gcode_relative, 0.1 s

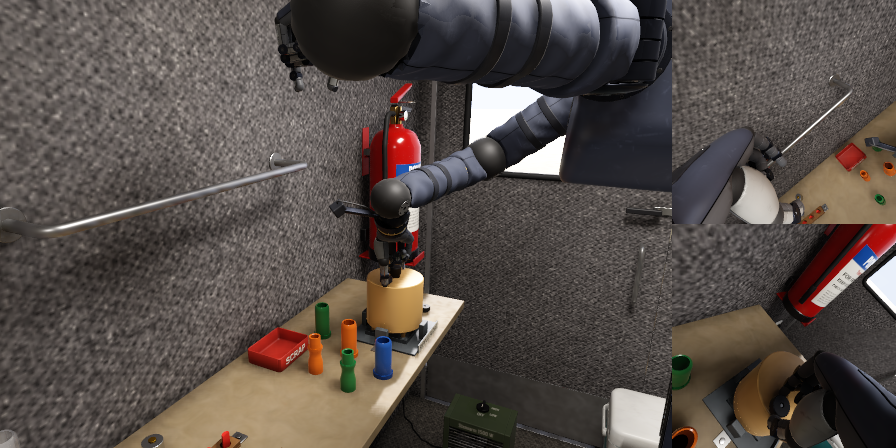R 459 17 915, 0 0 -100, 43 -90 0, 13, tips 15 27 124, 15 67 126, 7 44 74, -10 40 66, -21 39 59. L 427 283 1314, 0 0 -100, -100 0 0, 29, tips 15 -17 125, 15 -77 126, 6 -44 74, -10 -40 66, -21 -39 60. Base. Camera -20 852 1305, 57 -78 -27, -81 -58 -2

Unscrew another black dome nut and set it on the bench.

T1 G91 G1 X0.0 Y0.0 Z0.0 A0.0 B0.0 C0.0 S10.4
T1 M100 (index) -1.0 0.5 -0.8
T2 G91 G1 X0.0 Y0.0 Z0.0 A0.0 B0.0 C0.0 S29.0
